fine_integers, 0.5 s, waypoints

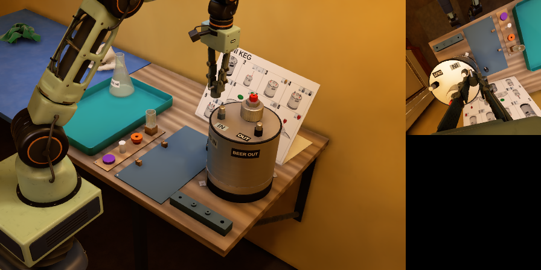R 559 -104 1120, 1 0 -100, 15 99 1, 23. Base. Camera -428 -765 1813, 65 46 -60, 60 -79 5
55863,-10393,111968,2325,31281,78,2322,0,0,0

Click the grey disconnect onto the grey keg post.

55145,-13467,111077,-32,31349,-56,921,4,-9,0
